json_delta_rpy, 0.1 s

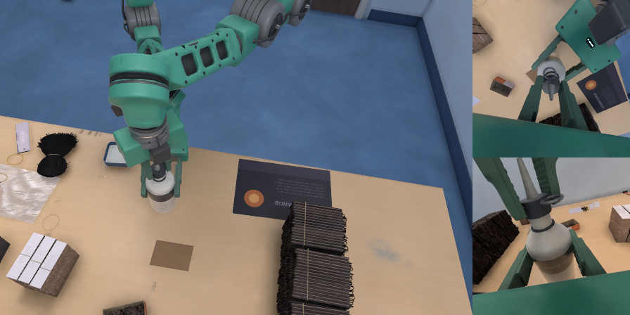R 601 34 137, 95 25 -16, 25 -97 0, 58. L 581 29 198, 0 0 -100, -70 71 0, 28. Base. Camera 916 210 795, -57 -5 -82, -20 98 8

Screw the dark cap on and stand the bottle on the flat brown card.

{"right": {"grip": 0.47}, "left": {"position": {"x": -0.4, "y": -0.2, "z": -0.1}, "grip": 0.00}}
